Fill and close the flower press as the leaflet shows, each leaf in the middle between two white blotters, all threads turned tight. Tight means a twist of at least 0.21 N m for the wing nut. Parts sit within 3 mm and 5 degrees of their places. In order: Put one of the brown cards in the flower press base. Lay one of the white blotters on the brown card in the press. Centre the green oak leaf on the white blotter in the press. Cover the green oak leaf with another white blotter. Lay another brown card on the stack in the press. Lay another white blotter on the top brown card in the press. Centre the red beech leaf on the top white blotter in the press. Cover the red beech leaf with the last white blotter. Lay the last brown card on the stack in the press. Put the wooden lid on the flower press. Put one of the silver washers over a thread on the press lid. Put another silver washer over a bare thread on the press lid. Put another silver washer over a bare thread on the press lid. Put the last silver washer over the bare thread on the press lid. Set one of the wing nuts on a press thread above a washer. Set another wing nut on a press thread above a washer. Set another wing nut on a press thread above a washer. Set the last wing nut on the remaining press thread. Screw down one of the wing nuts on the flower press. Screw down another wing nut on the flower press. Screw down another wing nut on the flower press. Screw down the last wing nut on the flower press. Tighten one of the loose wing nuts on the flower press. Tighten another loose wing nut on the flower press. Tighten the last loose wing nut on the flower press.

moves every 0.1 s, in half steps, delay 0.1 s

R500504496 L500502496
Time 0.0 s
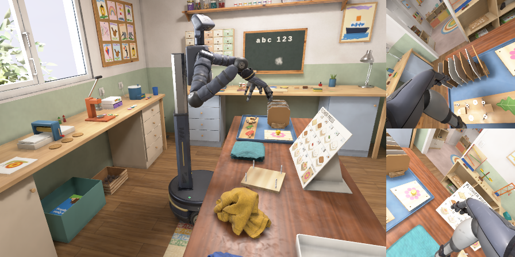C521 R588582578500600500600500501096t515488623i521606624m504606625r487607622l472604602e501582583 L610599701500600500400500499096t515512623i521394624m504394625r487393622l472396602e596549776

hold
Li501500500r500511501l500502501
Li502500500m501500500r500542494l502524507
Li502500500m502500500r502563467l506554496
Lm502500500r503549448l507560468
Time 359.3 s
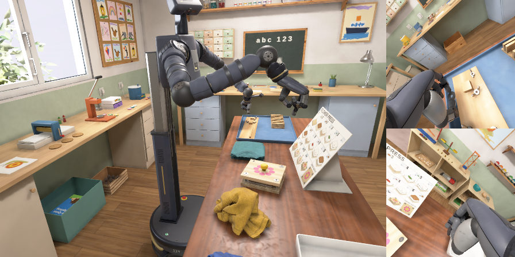C521 R587566457500600499597500474000t521544580i517548625m506543574r490540566l478539560e493549468 L605644715500600500487500401008t518469606i518438608m507455564r490458557l478459552e549545717

B500500494
B500500483
B500500469
R503504494 L504502496t499498499r500499500 B500500457
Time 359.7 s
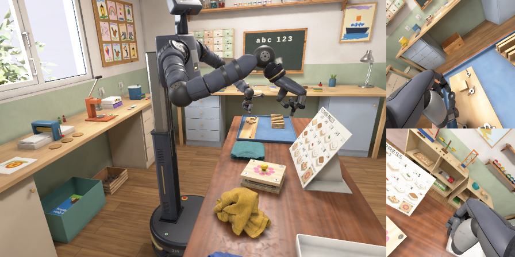C521 R583566453500600499596500471000t521544580i517548625m506543574r490540566l478539560e490549467 L608644711500600500484500401008t518469606i518438608m507455564r490458557l478459552e552545716

R501504492 Li500504499m500500502r500500501l501500501 B500500447
Lt499499499m500501503r500500502l501501502 B500500439
B501500431
R494502501 L498504500m500500502r500500502 B501500424
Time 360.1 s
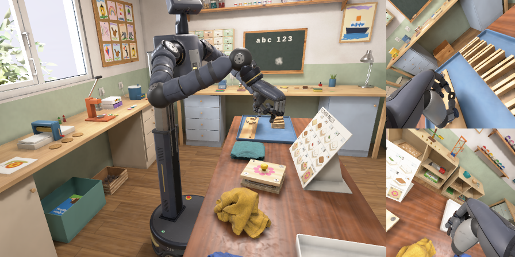C521 R558567437499600500590500456000t521544580i517548625m506543574r490540566l478539560e469549467 L625644688500600501468500405008t518469607i518438608m507456566r490458559l479459553e567545704

B500500422
L492498503 B500500422
B500500423
B499500425
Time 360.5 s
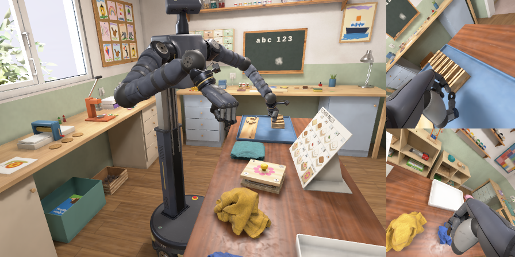C521 R517566424500600499577500436000t521544580i517548625m506543574r490540566l478539560e437548472 L640643651500600500447501415008t518470607i518438608m507456568r490458560l479460554e588544681

B499500431
B500500438
R502500502 B500500447
L500502504 B500500456
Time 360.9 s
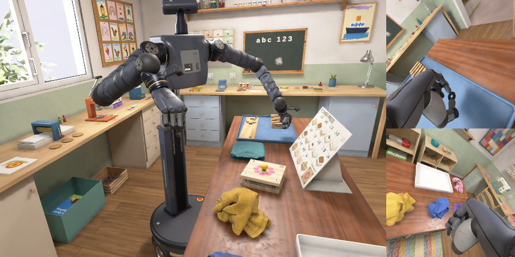C521 R481567419500600500563500422000t521544580i517548625m506543574r490540566l478539560e411548484 L648644618500600501431500427008t518470607i518438608m507456568r490458560l479460554e602544657

R502502500 L500502504 B500500468
B500500480
R508502501
L504504504
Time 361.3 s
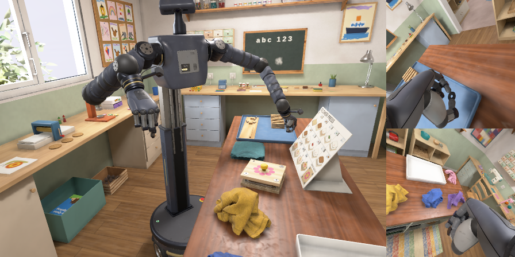C521 R465567419500600500556500417000t521544580i517548625m506543574r490540566l478539560e399548491 L648644603500600501425501433008t518470607i518438608m507456568r490458560l479460554e607544644

hold
hold
R500502500
hold
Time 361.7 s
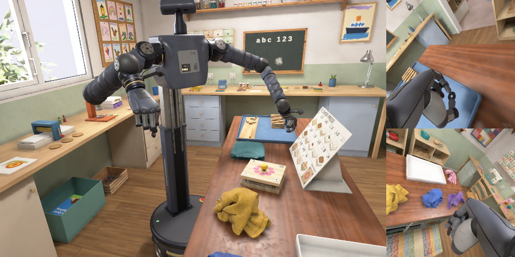C521 R466566419499600500556500417000t521544580i517548625m506543574r490540566l478539560e399548491 L648644604500600500425500433008t518470607i518438608m507456568r490458560l479460554e607544644

hold
hold
hold
hold
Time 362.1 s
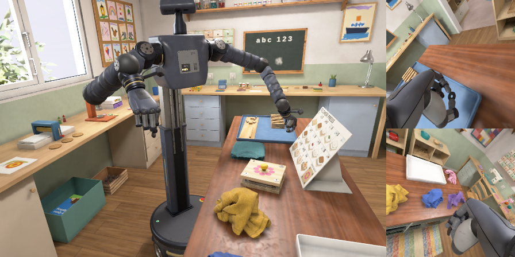C521 R467566419499600500556500417000t521544580i517548625m506543574r490540566l478539560e400548491 L648644604500600500426500433008t518470607i518438608m507456568r490458560l479460554e607544644

L484498482500510500500
L466496460500520500500
L450492441500528500500
L439490430500532500500
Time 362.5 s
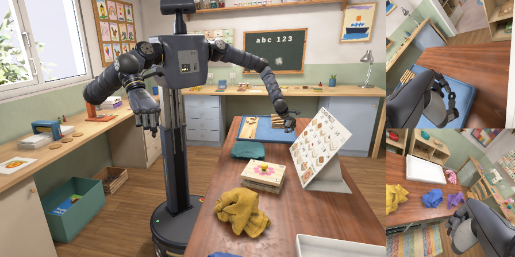C521 R467566419499600500556500417000t521544580i517548625m506543574r490540566l478539560e400548491 L644643599500600500419501441008t518470607i518438608m507456568r490458560l479460554e607544644

L433490425500536500500
L433490425500538500500
L435490425500538500500e502510476
L435490425500536502500e503512472
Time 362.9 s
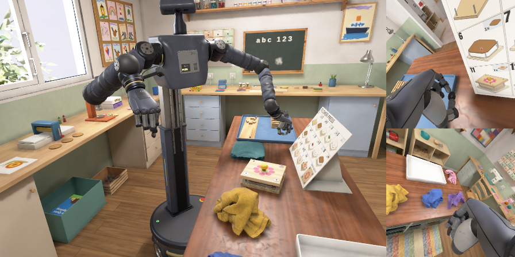C521 R467566419499600500556500417000t521544580i517548625m506543574r490540566l478539560e400548491 L629640583501600500407501464008t518470607i518438608m507456568r490458560l479460554e607547641

L433490425500536502500e501516470
L433490425500536500500e499520468
L433490425500538500500e500518464
L435490425500538500500e498518462
